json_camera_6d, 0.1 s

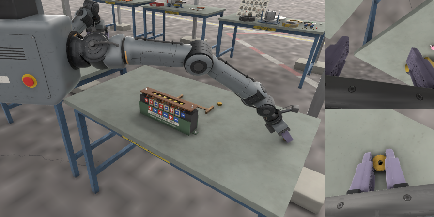R 545 125 1030, 64 65 41, 3 52 -86, 21. L -385 -419 1439, 1 61 79, -100 -3 4, 94. Base. Camera 660, 1 -85 -52
{"right": {"position": [0.545, 0.125, 1.030], "rotation": [0.767, -0.560, -0.313, 0.029, 0.517, -0.855], "gripper": 0.021}, "left": {"position": [-0.385, -0.419, 1.439], "rotation": [-0.051, 0.789, -0.612, -0.999, -0.033, 0.040], "gripper": 0.094}, "base": [0.000, 0.000, 0.000]}

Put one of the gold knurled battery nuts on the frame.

{"right": {"position": [0.530, 0.110, 1.025], "rotation": [0.765, -0.574, -0.291, 0.064, 0.517, -0.854], "gripper": 0.000}, "left": {"position": [-0.385, -0.419, 1.439], "rotation": [-0.051, 0.789, -0.612, -0.999, -0.034, 0.040], "gripper": 0.094}, "base": [0.000, 0.000, 0.000]}
